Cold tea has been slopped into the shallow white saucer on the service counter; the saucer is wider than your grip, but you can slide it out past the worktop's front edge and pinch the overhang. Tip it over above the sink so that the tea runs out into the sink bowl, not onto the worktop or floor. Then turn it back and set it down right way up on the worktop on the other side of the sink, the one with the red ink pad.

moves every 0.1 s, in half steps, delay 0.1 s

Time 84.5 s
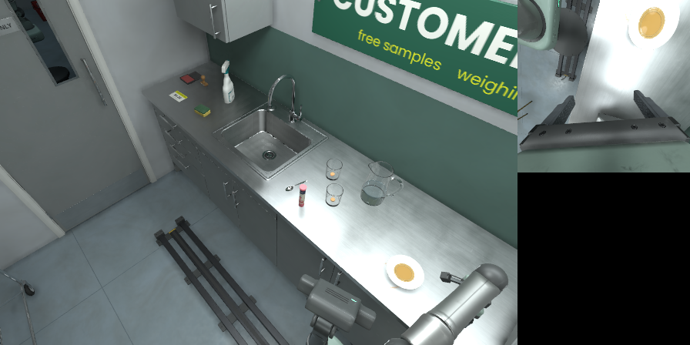C548 R652770341506600498541499591110e573711293

hold
R500496500
R500484500e500484500
R500468500e500466500
R500456500e500458500
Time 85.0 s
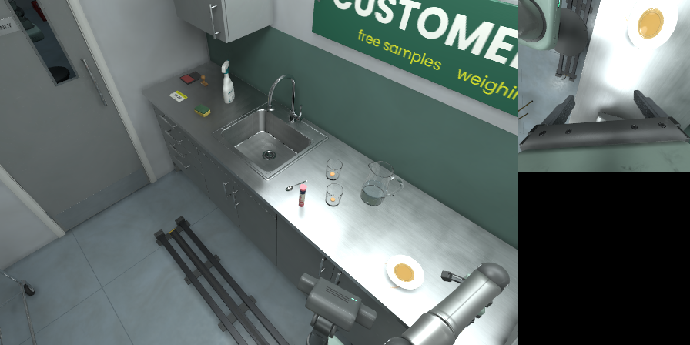C548 R652766341506600498541499591110e573707293

R500448500e500460500
R500454500e500460500
R500460500e500460500
R500462500e500460500
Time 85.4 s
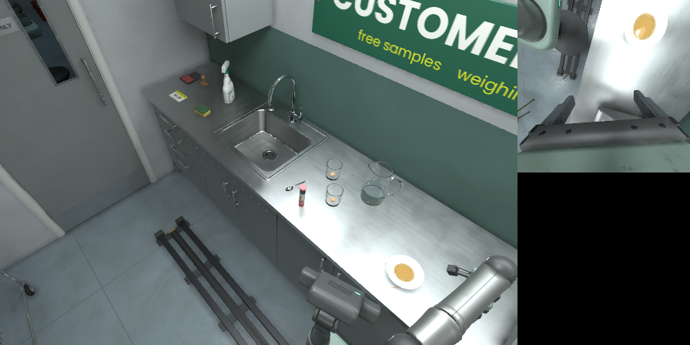C548 R653755341506600499541499591110e573698293

R500462500e500460500
R500462500e500460500
R500462500e500460500
R500466500e500460500
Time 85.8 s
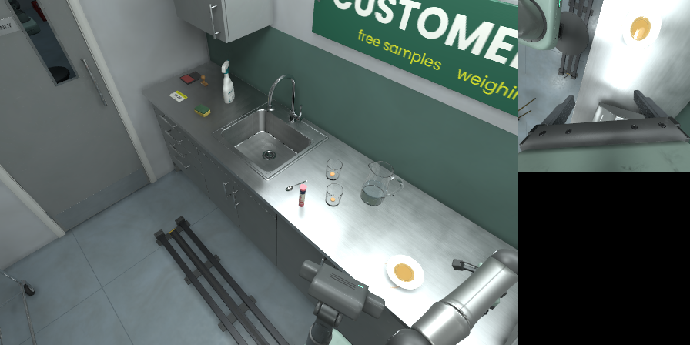C548 R652746341506600498541499591110e573689293

R500476500e500462500
hold
hold
hold
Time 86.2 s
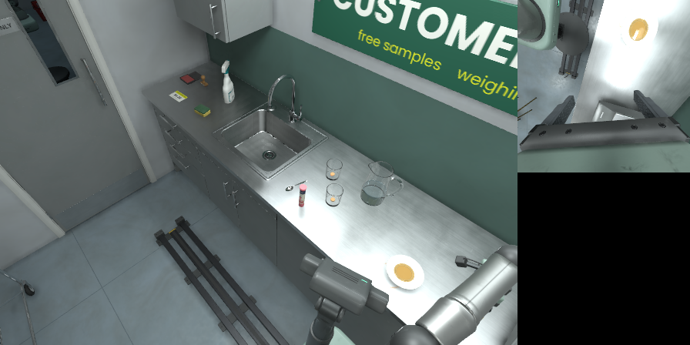C548 R653744341506600498541499591110e573684293

hold
hold
hold
B500504500
B500511500
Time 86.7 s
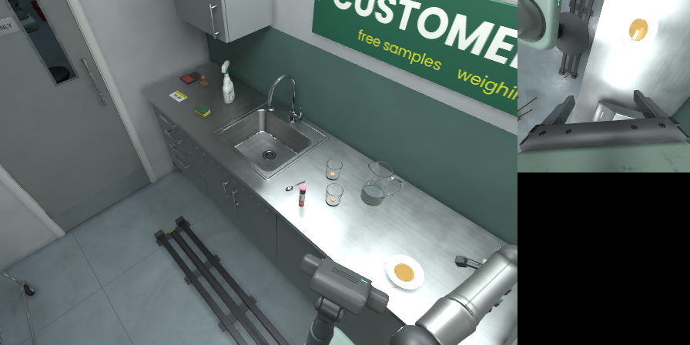C548 R652744342506600499541499591110e572684294

B500518500
B500525500
B500531500
B500537500
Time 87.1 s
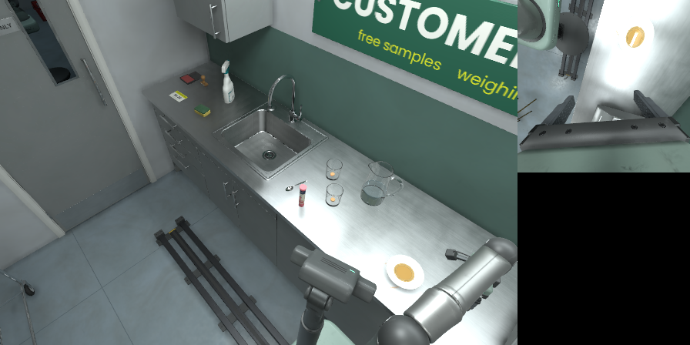C548 R645744350506600499541499591110e565684302

B500543500
B500549500
B501553500
B501557500
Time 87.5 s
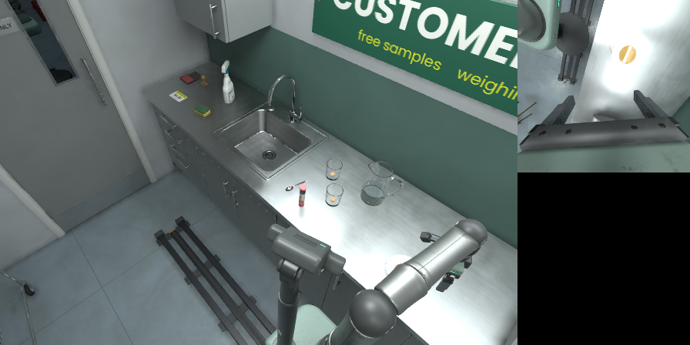C548 R631743366506600499541499591110e552684318

B500561500
B500565500
B500567500
B500569500
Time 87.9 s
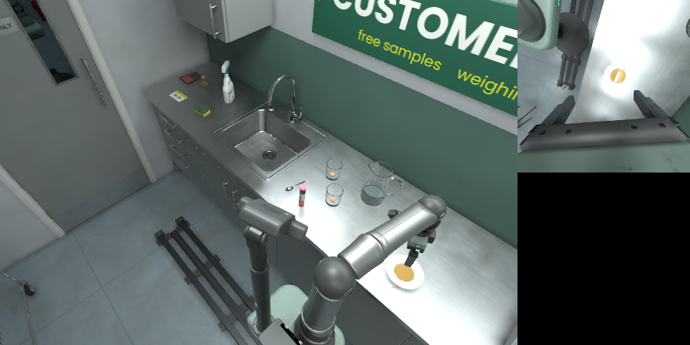C548 R613744388506600498541499591110e533684339

B500569500
B500570500
B501570500
B501569500
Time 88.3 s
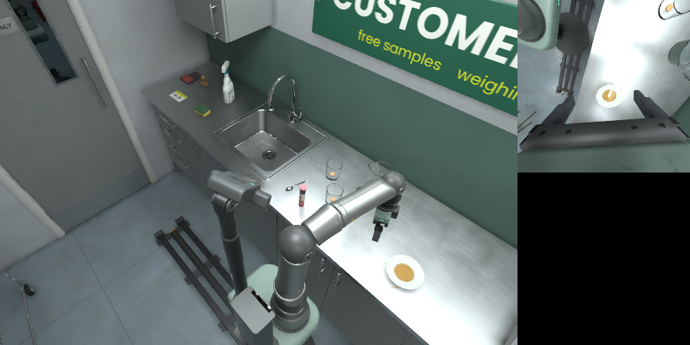C548 R592743411506600498541499591110e512684363

B500567500
B500565500
B500562500
B500558500
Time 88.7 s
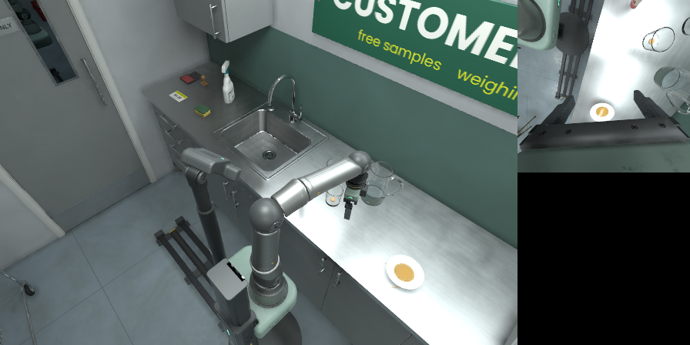C548 R573744434506600498541499591110e493684385

B500554500
B500549500
B500544500
B500538500
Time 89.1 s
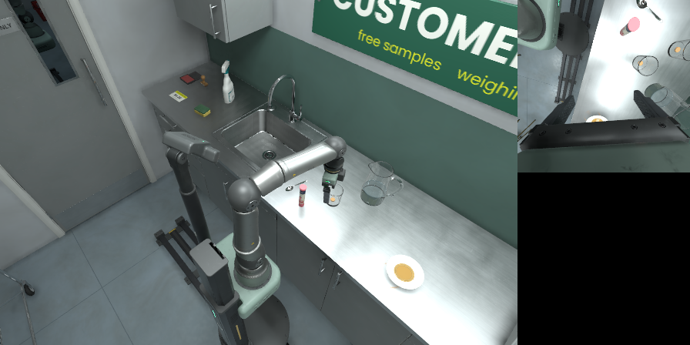C548 R558743451506600498541499591110e478684402

B500532500
B500526500
B500519500
B500512500
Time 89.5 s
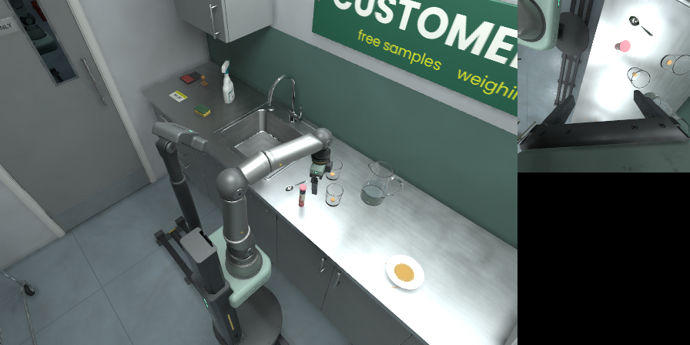C548 R550743460506600498541499591110e470684411

B500506500
hold
hold
hold
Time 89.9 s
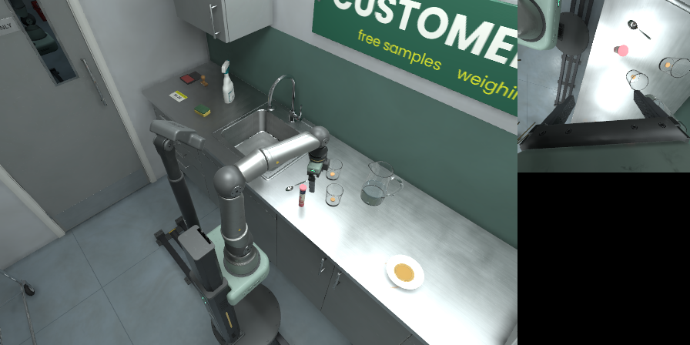C548 R549743461506600498541499591110e469684412

R502500499
R508502497499504498500
R517504494498510494500
R527504490497514492500
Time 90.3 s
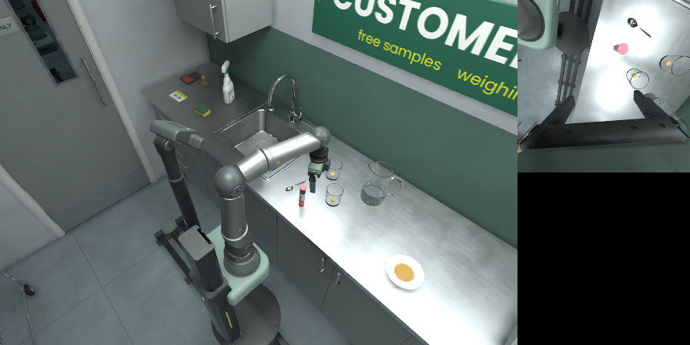C548 R551744460508600498544499590110e470684413

R535504485497520488500
R548506482498526485500
R556508476497530483500
R565508471496532479500
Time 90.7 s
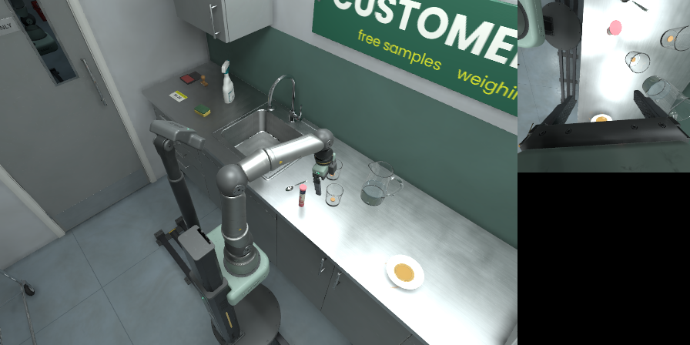C548 R561745456518598493560495580110e472684415

R570506465496536474500
R579504460498540471500
R585504458500542469500
R588502452500542467500
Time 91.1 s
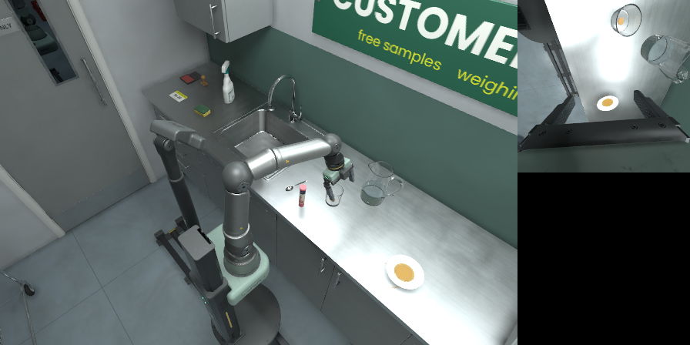C548 R579746447534592483579481558110e477685418

R592500447503542463500
R594496446505540459500
R597494444508540457500
R596492442510538456500
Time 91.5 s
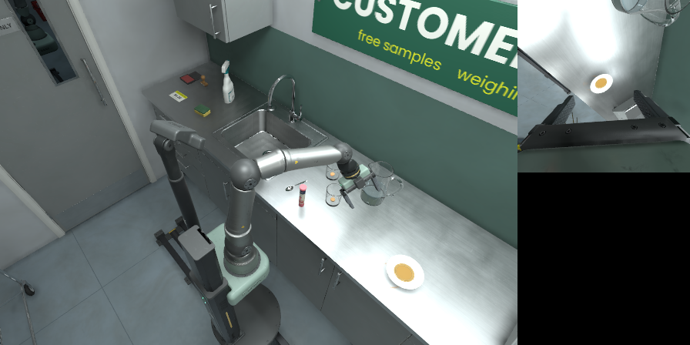C548 R599746435553580473584455530110e484686422

R594492443513534456500e539508509
R592492444516530454500e538508504
R590494444519526455500e539510506
R584498449521522458500e542512507
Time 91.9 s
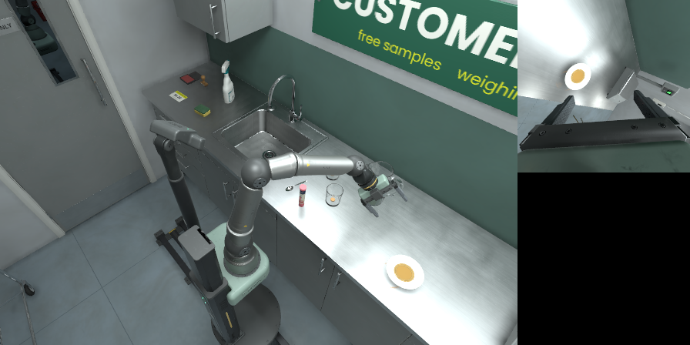C548 R620744423570563467568427504110e493688424

R580502454525516461500e543514504
R575508458527512464500e543514501
R567516460530508469500e544514498
R562524463533504474500e543516497
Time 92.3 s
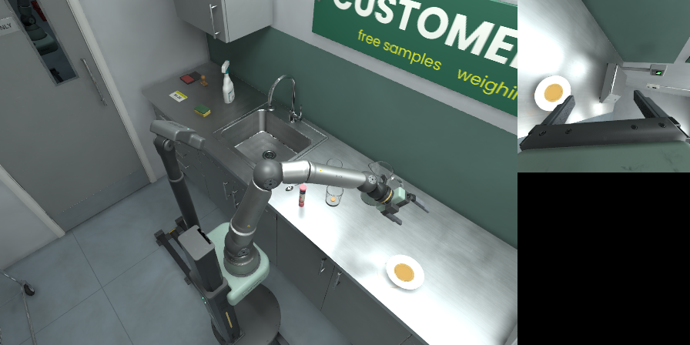C548 R637746413582550470546413481110e502691424

R555532468534502479500e543518494
R545542470535502485500e542520492
R536552470540500492500e541520491
R527558471539500499500
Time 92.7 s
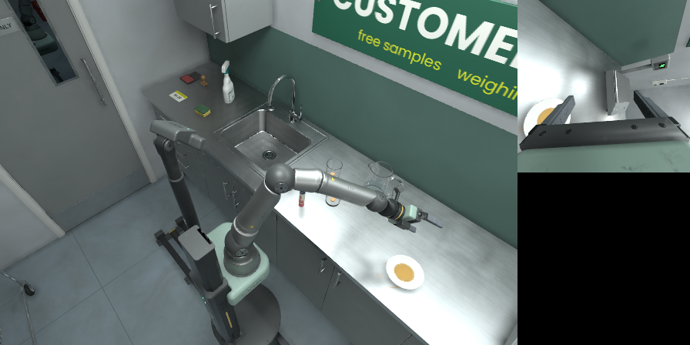C548 R647756406587546482535417456110e512695423

R519564474540500503500e541520486
R511568472540502508500e537522488
R502572477537500514500e535522485
R497566483537498517500e533520481
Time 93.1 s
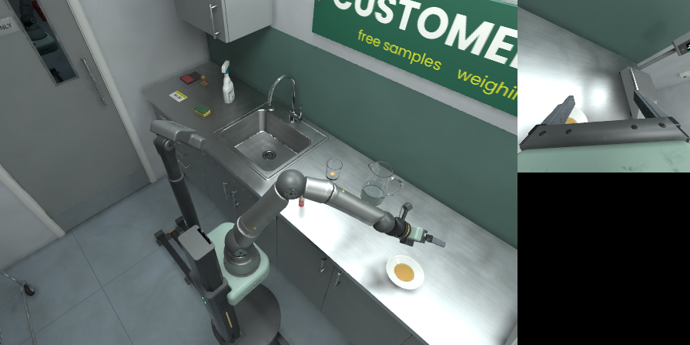C548 R650771400584555497540436434110e521700419

R492560491534498521500e529518479
R485558491531500523500e527518478
R479556489529500527500e523518481
R477550491524500527500e522518482
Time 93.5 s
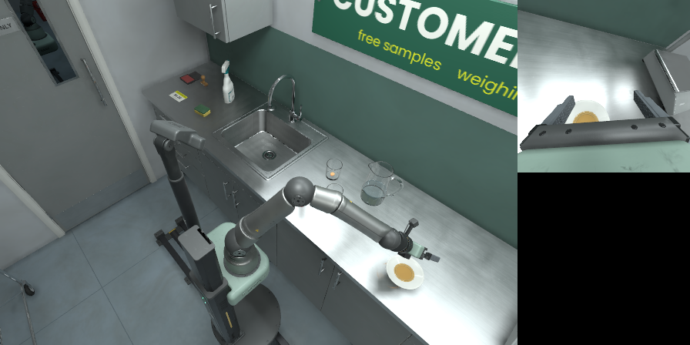C548 R647784398573568513549462422110e527704415

R472546489523502528500e520516483
R469540489518502529500e518514484
R470538486514504526500e515512483
R470532486512504526500e512512485
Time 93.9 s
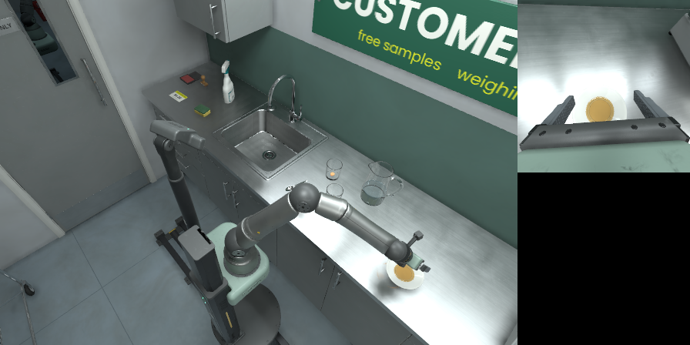C548 R640794395557579522553485417110e531707411

R472528485509504522500e511510488
R475522487507504519500e508508490
R481518488505504516500e506506491
R486514492502504511500e504506495
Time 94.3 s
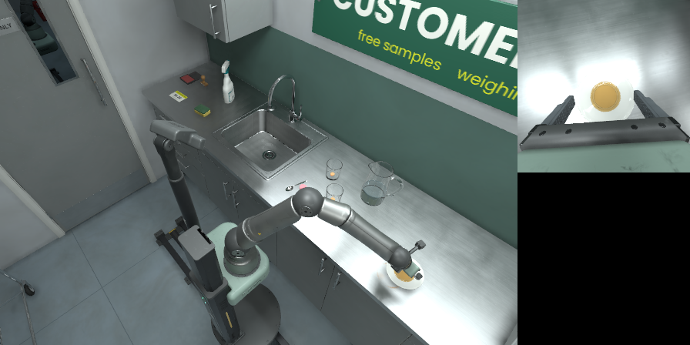C548 R635799392545585525552498414110e533709408

R491508496502502506500e503502498
Re502502499
hold
hold
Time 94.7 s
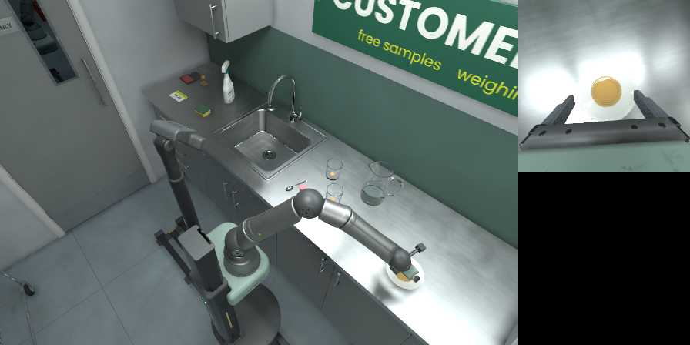C548 R633800392543586526551500414110e533710408

hold
R513504506500500500460
R527508513500502500460
R551516525500504500460
R568522533500504500480
